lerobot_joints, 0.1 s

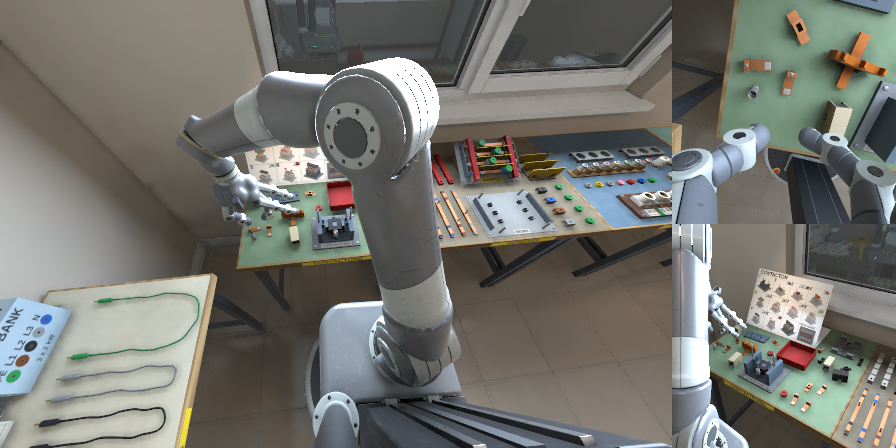R joints -25 24 28 98 -38 76 112, 434 379 137, 2 -7 -100, 27 -96 8, 28, tips 0 -26 176, 30 125 157, 0 25 178, -30 123 159. Torso joints 645. Base. Head -3 56. Camera 11 153 703, 56 -3 -83, -6 -100 0
{"j1.pos": -25.0, "j2.pos": 24.3, "j3.pos": 28.3, "j4.pos": 97.8, "j5.pos": -37.7, "j6.pos": 75.5, "j7.pos": 112.2, "grip.pos": 18, "thumb_x.pos": 0.0, "thumb_y.pos": -26.4, "thumb_z.pos": 175.6, "index_x.pos": 30.3, "index_y.pos": 124.6, "index_z.pos": 156.9, "middle_x.pos": 0.0, "middle_y.pos": 24.6, "middle_z.pos": 177.8, "ring_x.pos": -30.3, "ring_y.pos": 122.9, "ring_z.pos": 158.6, "t1.pos": 645.3, "forward.pos": 0.0, "left.pos": 0.0, "turn_left.pos": 0.0, "pan.pos": -3.4, "tilt.pos": 55.8}

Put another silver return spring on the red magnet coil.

{"j1.pos": -30.1, "j2.pos": 30.2, "j3.pos": 25.4, "j4.pos": 93.6, "j5.pos": -37.9, "j6.pos": 74.4, "j7.pos": 126.7, "grip.pos": 18, "thumb_x.pos": 0.0, "thumb_y.pos": -26.6, "thumb_z.pos": 175.6, "index_x.pos": 30.3, "index_y.pos": 124.7, "index_z.pos": 156.8, "middle_x.pos": 0.0, "middle_y.pos": 23.9, "middle_z.pos": 177.8, "ring_x.pos": -30.3, "ring_y.pos": 125.2, "ring_z.pos": 156.5, "t1.pos": 645.3, "forward.pos": 0.0, "left.pos": 0.0, "turn_left.pos": 0.0, "pan.pos": -3.4, "tilt.pos": 55.8}
